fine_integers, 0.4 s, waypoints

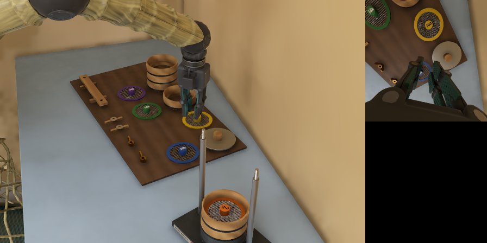R 795 -80 128, -1 0 -100, 91 -42 -1, 24. Base. Camera 693 -1276 942, 5 81 -58, 100 -6 0
79475,-8031,12792,-26483,-16828,62,2351,0,0,0

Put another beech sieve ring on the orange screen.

74534,6251,11473,-24704,-19233,-48,2351,-5,1,0
